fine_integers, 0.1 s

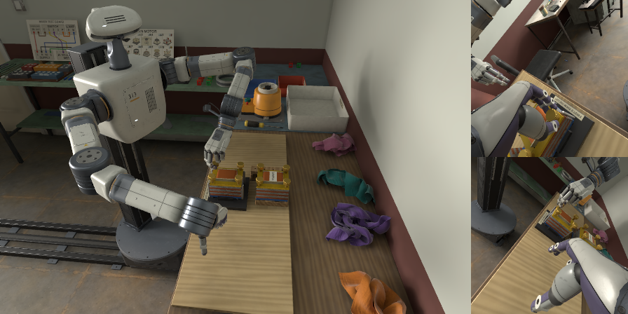R 628 -298 142, 0 1 -100, -41 91 0, 96, tips 15 -10 123, 24 103 125, 6 105 125, -10 40 66, -21 39 60. L 463 -13 132, 2 -1 -100, 4 100 -1, 17, tips 15 -29 124, 25 -61 126, 6 -62 125, -10 -43 56, -22 -41 51. Base. Camera 963 -698 807, -41 68 -61, 86 50 -2
62790,-29808,14220,-6528,30723,82,9600,1471,-1041,12317,2369,10278,12532,634,10469,12533,-967,4032,6591,-2140,3877,5962,46294,-1300,13168,619,31205,-94,1733,1466,-2907,12431,2474,-6081,12607,575,-6200,12523,-985,-4294,5571,-2156,-4142,5098,0,0,0

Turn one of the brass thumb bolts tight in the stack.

62748,-29825,14242,-6527,30725,87,9600,1482,-1043,12316,2373,10435,12530,617,10436,12531,-970,4039,6572,-2117,3870,5959,46307,-1279,13174,7220,30333,-48,203,1681,-5062,11722,2185,-4704,12124,539,-5291,12134,-998,-4324,5548,-2115,-4142,5098,-3,4,5
